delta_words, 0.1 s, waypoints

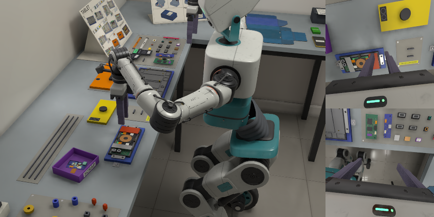R 162 762 1887, 0 100 0, 26 0 96, 128. L -139 847 1257, 0 100 0, 20 0 98, 38. Base. Camera 1726, 1 54 84, 100 -2 0

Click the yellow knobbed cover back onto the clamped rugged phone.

R left 1 L left 30 up 2 away 44 tipaway 0 B500500500
